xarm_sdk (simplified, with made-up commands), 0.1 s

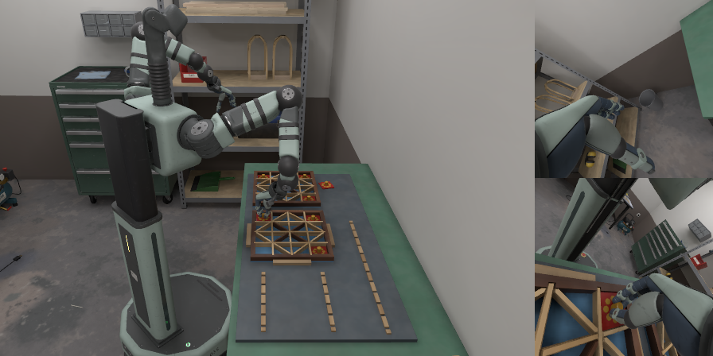R 206 -344 44, 0 0 -100, -2 100 0, 7, tips 13 29 105, 21 47 106, 5 49 105, -8 35 49. L 483 184 253, 0 0 -100, -100 0 0, 81, tips 13 10 103, 18 -89 104, 3 -89 105, -11 -90 102. Base. Camera -611 -1163 834, 62 61 -48, 70 -71 1
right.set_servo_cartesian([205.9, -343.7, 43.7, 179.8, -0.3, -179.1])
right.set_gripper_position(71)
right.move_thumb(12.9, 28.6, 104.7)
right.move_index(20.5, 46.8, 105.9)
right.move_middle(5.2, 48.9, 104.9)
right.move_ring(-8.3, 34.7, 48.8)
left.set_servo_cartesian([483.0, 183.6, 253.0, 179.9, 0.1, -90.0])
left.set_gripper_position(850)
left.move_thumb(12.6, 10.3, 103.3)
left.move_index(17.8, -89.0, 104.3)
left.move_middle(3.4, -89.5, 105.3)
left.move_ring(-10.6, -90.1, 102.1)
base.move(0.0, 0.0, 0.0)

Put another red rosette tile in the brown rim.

right.set_servo_cartesian([205.8, -343.6, 42.9, 179.7, -0.4, -179.0])
right.set_gripper_position(0)
right.move_thumb(14.3, 38.8, 101.7)
right.move_index(18.9, 40.7, 103.7)
right.move_middle(5.2, 45.0, 103.8)
right.move_ring(-8.3, 34.8, 48.7)
left.set_servo_cartesian([482.7, 183.3, 253.1, 179.9, 0.0, -90.0])
